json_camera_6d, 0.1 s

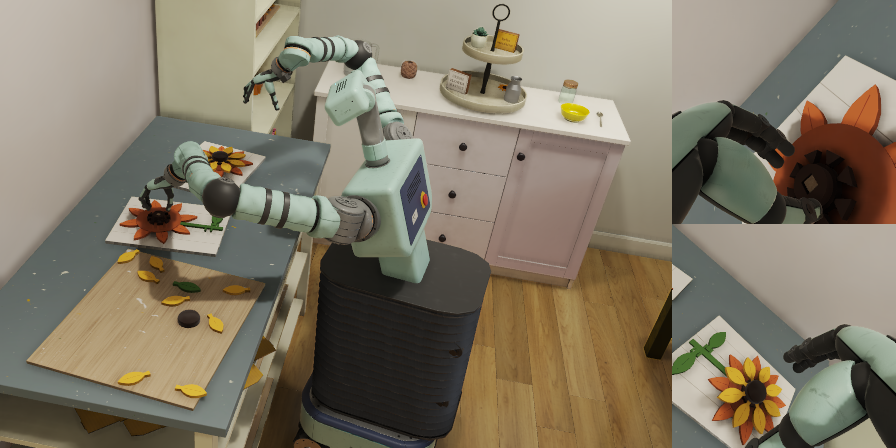R -219 -354 2052, -10 83 56, -94 -26 23, 81, tips 13 -10 103, 18 89 104, 3 90 105. L -501 -49 1973, -11 83 55, 99 13 0, 40, tips 13 -13 104, 18 -66 105, 3 -65 105. Base. Camera 1173, 10 -82 -56
{"right": {"position": [-0.219, -0.354, 2.052], "rotation": [-0.336, 0.499, -0.799, -0.937, -0.264, 0.229], "gripper": 0.081, "thumb": [0.013, -0.010, 0.103], "index": [0.018, 0.089, 0.104], "middle": [0.003, 0.090, 0.105]}, "left": {"position": [-0.501, -0.049, 1.973], "rotation": [0.075, -0.547, 0.834, 0.991, 0.133, -0.001], "gripper": 0.040, "thumb": [0.013, -0.013, 0.104], "index": [0.018, -0.066, 0.105], "middle": [0.003, -0.065, 0.105]}, "base": [0.000, 0.000, 0.000]}

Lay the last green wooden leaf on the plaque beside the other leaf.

{"right": {"position": [-0.220, -0.354, 2.052], "rotation": [-0.336, 0.500, -0.798, -0.937, -0.263, 0.229], "gripper": 0.081, "thumb": [0.013, -0.010, 0.103], "index": [0.018, 0.089, 0.104], "middle": [0.003, 0.090, 0.105]}, "left": {"position": [-0.501, -0.049, 1.973], "rotation": [0.074, -0.547, 0.834, 0.991, 0.133, -0.001], "gripper": 0.040, "thumb": [0.013, -0.012, 0.104], "index": [0.018, -0.067, 0.105], "middle": [0.003, -0.064, 0.104]}, "base": [0.000, 0.000, 0.001]}
